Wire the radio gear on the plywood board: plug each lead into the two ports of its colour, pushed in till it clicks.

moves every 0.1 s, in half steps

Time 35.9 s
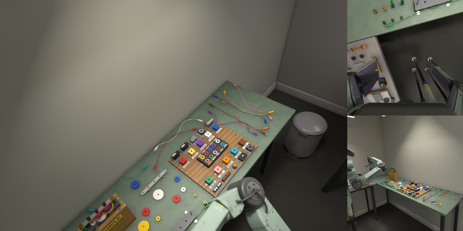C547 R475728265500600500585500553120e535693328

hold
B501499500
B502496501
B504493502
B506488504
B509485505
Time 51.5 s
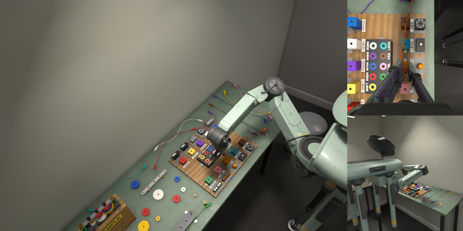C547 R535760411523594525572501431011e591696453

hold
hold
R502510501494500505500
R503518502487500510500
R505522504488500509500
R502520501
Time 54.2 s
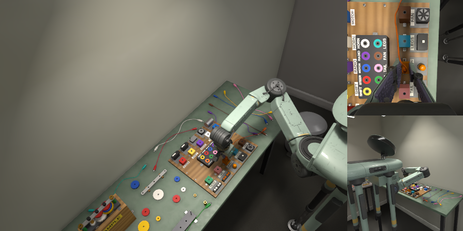C547 R536765411519596519571499430017e595700456

R516412512498546503500
R533416526496576505500
R552446540497594508500e596480501
R566476549499596507500e609514513
R571494552499596507500e619516506
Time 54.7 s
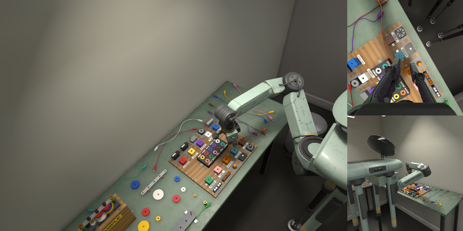C547 R546749419521598504516500401023e615694456

R568500553499594507500e623502489
R565502550502594507500e617504482
R563500549504594505500e611522484
R563500549504594505500e608516472
R565500550506594505500e608498455
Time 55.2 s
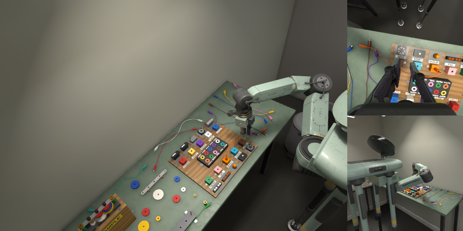C547 R563749432511599491436500423023e645698452

R565500550508596503500e600508456
R563500549508594503500e589518457
R565502553509596502500
R570500554508596499500e576488435
R571504555508594499500e566508447
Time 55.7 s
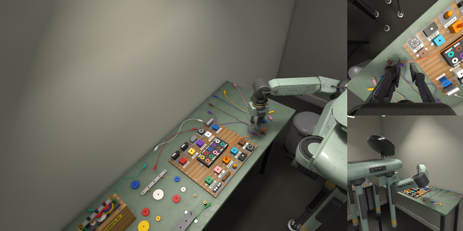C547 R580749445501600493400500498023e669698438

R570514557508594499500e559512450
R565540550508594496500e549514457
R552562540506588495500e535526474
R528570522505558496500e519532495
R511564509502530497500
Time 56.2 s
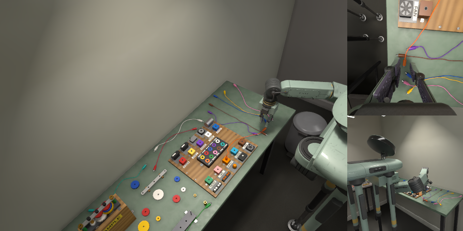C547 R594760457500600499425500566023e681704430

R501540498501510498500
hold
hold
hold
R505532509500502500497
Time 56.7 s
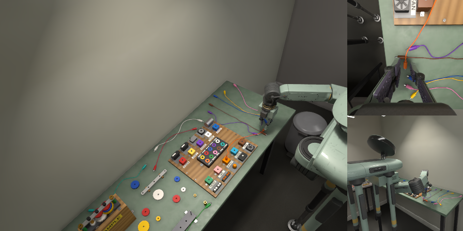C547 R594765457500600500428500570023e681705430

R512564517502506501497
R510572513
R505558504
R500532500
R500518500500500500489
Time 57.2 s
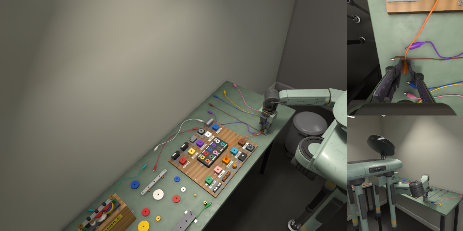C547 R597777459500600500430500572020e682711431

R497518500
hold
R495518504
hold
hold
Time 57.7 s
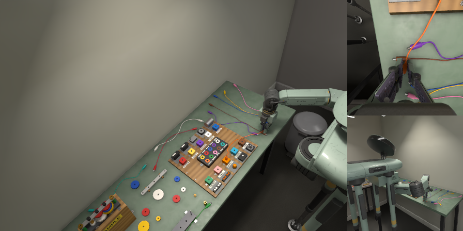C547 R597777458501600499430501571011e682711431

R498508503504502501509
R499496502504502501513
R498466499
R498436493
R492426491
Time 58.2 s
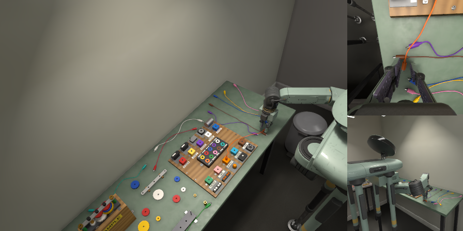C547 R597770458500600500431500572024e682707429

R487440487e493478499
R489464491
R495486496
hold
hold
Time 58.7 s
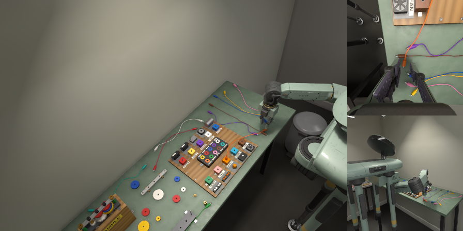C547 R595762457500600501431500572024e681704429

R514522508500506500495
R525546517500514500500
R527562521497518500500
R521564516499516502500
R511556509500510500500
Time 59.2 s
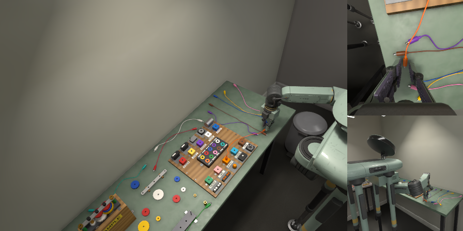C547 R599773460500600499439500579019e684709428

R504544501
R497524498
R494508495
R491500493
R489500491
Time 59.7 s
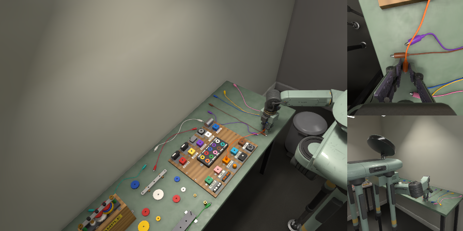C547 R599779459500600500440500580019e684711429

R489502491
R491500493
R494500495
hold
hold
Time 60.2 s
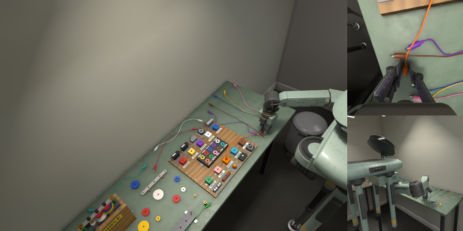C547 R597779458500600500440500580019e683710430

R500500500500500500491
hold
hold
hold
hold
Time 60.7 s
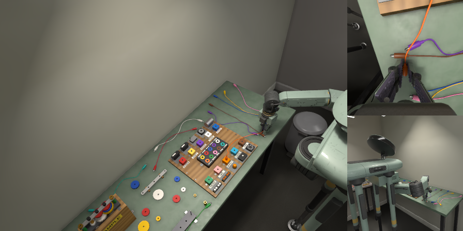C547 R597779458500600500440500580012e683710430

hold
R500468500500500500497
R500432500499496502500
R500396500496482505500e504480485
R497384498491466508500
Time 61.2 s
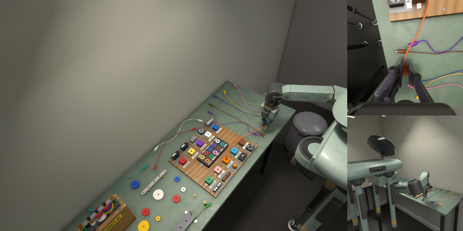C547 R597764458498600498434500575012e683707428

R478390486489454511500
R453412469486448512500
R424448448481444511500
R403482433480442510500
R392498424478440508500
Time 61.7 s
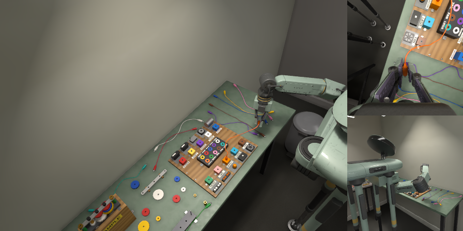C547 R580749446493598481407500536012e674706438

R392502424479440507500
R394500425479440504500e379518584
R390500423478438503500
R392500421477438500500
R396500425478440498500
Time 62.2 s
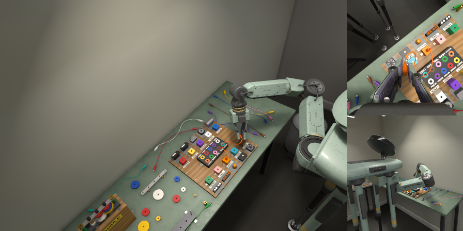C547 R553749426508592463402501482012e641709458

R396500425480442497500
R397500428481444495500
R395502426482448494500
R397508428483450492500e327498475
R412528437488456493500e355500466
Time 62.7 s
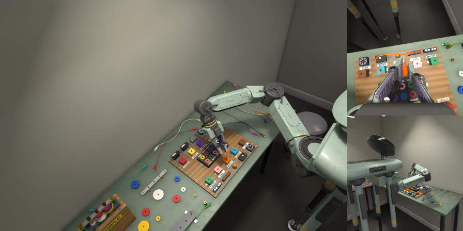C547 R526750408534584458422500438012e596711460

R432546450492464494500e386514467
R462558473495480496500e436518481
R485556491498492499500e475502490
R499534502e503494500
Re506498502
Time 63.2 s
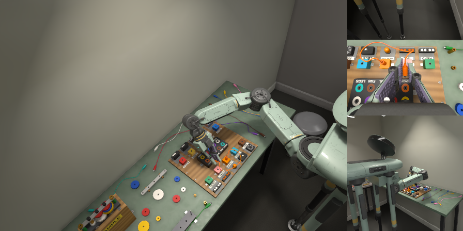C547 R519761403542582460431500428012e579713455

hold
hold
R500522500502500504500
R501542498505498506500
R501548498505498506500
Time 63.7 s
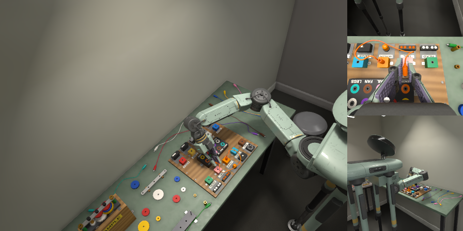C547 R519766403539584462431500428012e580714456

R498538499505500506500
R496520502
R494504508503500502500
R491492508503500502500
R491488508504500505500
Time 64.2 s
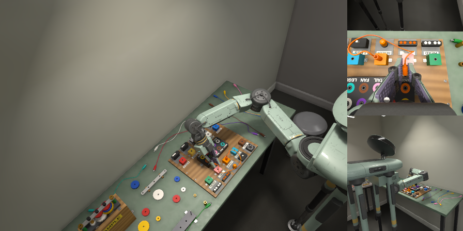C547 R518769404537586465431500428012e581715456

R490488510507500508500
R491492508510500510500
R492494507511500511500
R492494507511500511500
R495496506511500511500
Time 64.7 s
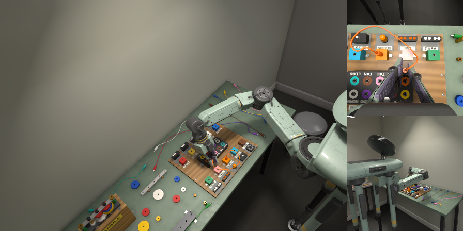C547 R516768405529591472431500427012e582711456

R496498505510502510500
hold
hold
R500496500
R500490500502498501494
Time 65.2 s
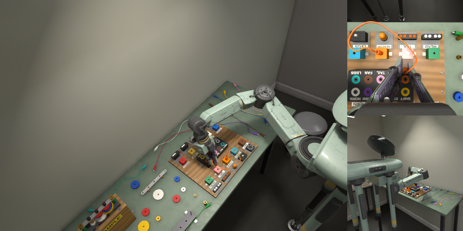C547 R516767405526593475431500428012e584709456

R495472506502494501494
R487460513500488500494
R477468523500484500500
R472488526502480501500
R480500520502486501500
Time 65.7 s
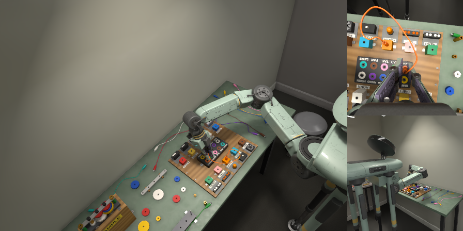C547 R511761410528594479440500420011e580707454

hold
hold
hold
hold
R501508498502500504500
R502516497505500506500
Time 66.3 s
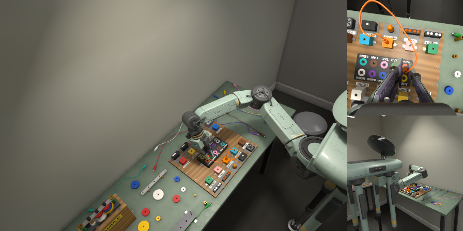C547 R511762410527594480441500419011e580708454

R501520498
R500518500
R500516500
R500512500502500501500
R500510500
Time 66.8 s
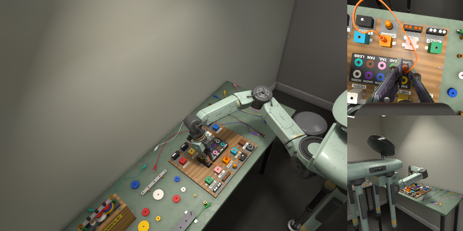C547 R511766410525595482441500419011e580709454

R500512500
R500514500
R501516498
R501518498
R501522498
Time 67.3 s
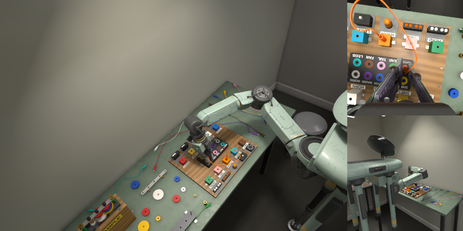C547 R511767410524595483441500419011e580709454

R503524500
R503526500
hold
hold
R501512498
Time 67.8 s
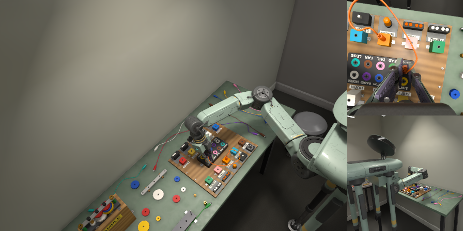C547 R511768410524596483441500419011e581710455

R500504500498500499510
R500502500498500499506
hold
hold
R500492500
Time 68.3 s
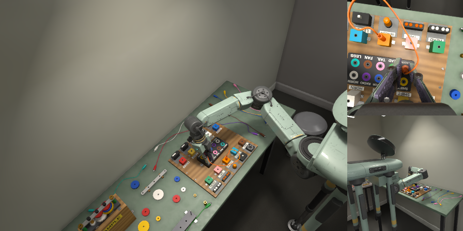C547 R511768410525595482441500419017e581710455

R500462500
R500424500500500500507
R502388501503502502500
R501372508504504505500
R507382541505504506500
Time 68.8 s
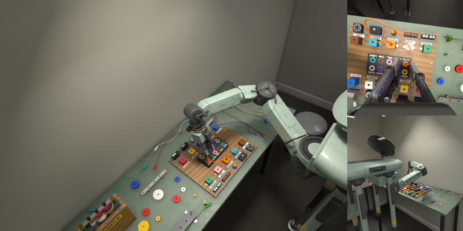C547 R512745411521596483440500420024e582700452

R513406578505504506500
R520448614505504506500
R524480632505504506500
R525498641507504508500
R527502642508504509500
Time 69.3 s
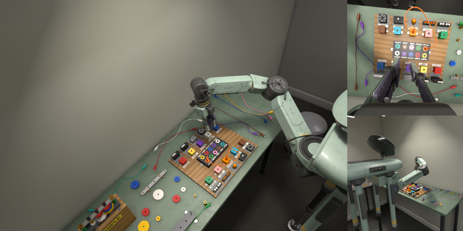C547 R517735442514598487437499423024e595696454

R526502639509504507500
R525504641508504506500
R523504640508504506500
R525504644508504509500
R526504639508504509500
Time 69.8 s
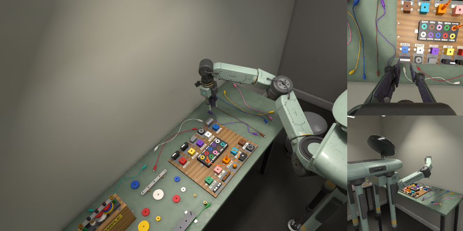C547 R523735478507599493434499425024e602699457

R526514636509504507500
R521546617509502507500
R515582595509502507500
R509608557508504506500
R502614524506504505500
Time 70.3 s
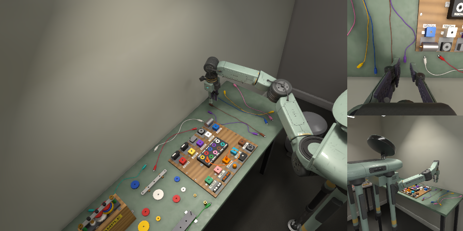C547 R528752501501600498432499427024e605707460

R499600504
R500574500
R500542500
hold
hold
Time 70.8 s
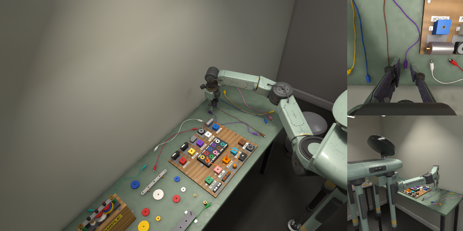C547 R528765502500600499431500427024e608714463

hold
R491532505502500501497
R481564511
R485576509
R494560505
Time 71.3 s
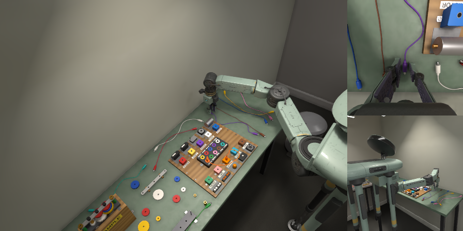C547 R525776503500600500431500427021e606719464

R500532500
hold
hold
R500498500502500501488
hold
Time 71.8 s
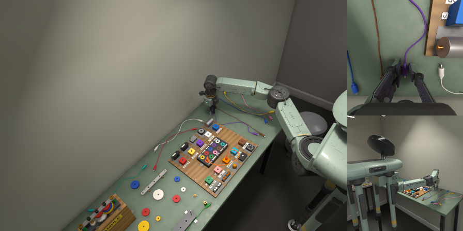C547 R525779503499600501431500427017e607721464

R500500500500500500500
hold
R500500500
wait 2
R500462500498498499500
R500422500498492496500
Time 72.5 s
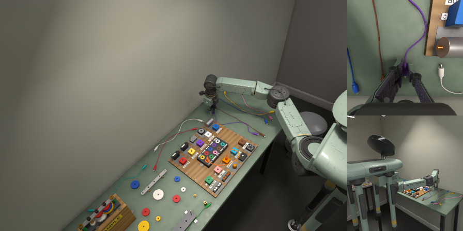C547 R525777503500600500432500427012e606720464

R500386500495476494500
R501372498490458487500
R497362490489446481500
R494368475490440477500
R484396439491436475500
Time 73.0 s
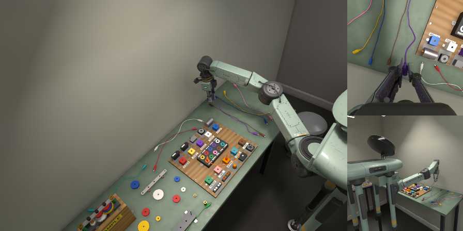C547 R525744501513599495462500407012e591705457

R472428402494432472500e447432454
R464466376498430470500e469430456
R462486367500430470500e471436455
R463502368502432471500e469456461
R462508369505432474500e463462459
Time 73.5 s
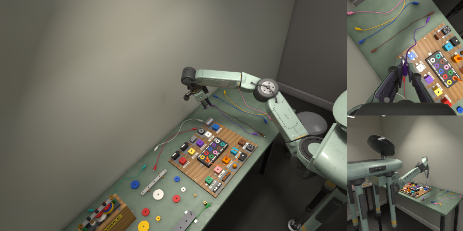C547 R516735472536593509523501403012e581690446

R463530378508434476500e463478466
R466558390510438477500
R480590431510446480500
R490604470508458486500
R498598493506472492500
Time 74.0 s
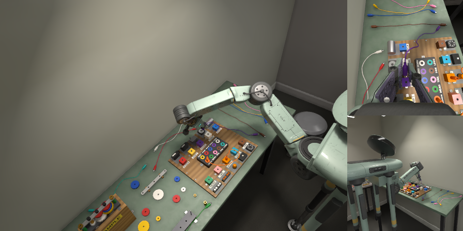C547 R510751449541583538568500426012e573690442

R498574499502486497500
R500538500
hold
R500500500
hold
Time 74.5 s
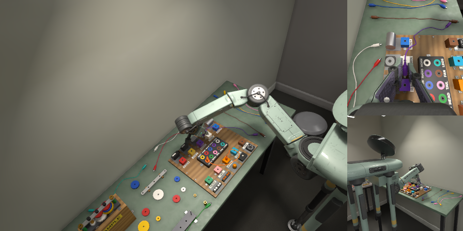C547 R510761449540582542572500431012e572694443

R500504500
R500520500498500503500
R500536500495500506500
R502542501492500507500
R500536500494500505500
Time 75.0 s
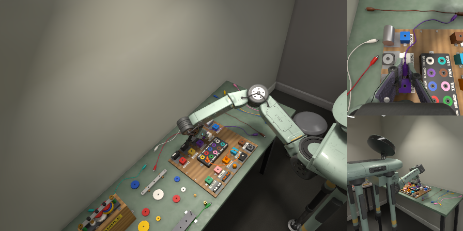C547 R510768449537584538572500431012e573697445

R497520498
R492502494
R492492491498500503500
R492488491496500505500
R492488491494500508500
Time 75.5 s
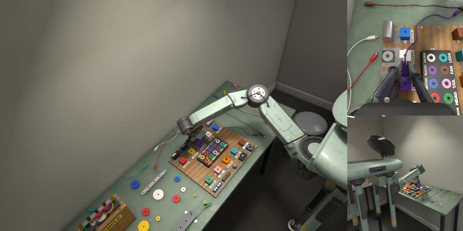C547 R508768448535586537572500431012e573698446

R490490490490500510500
R492494491487500513500
R495496494486500512500
R496498495487500510500
R495498496490500510500
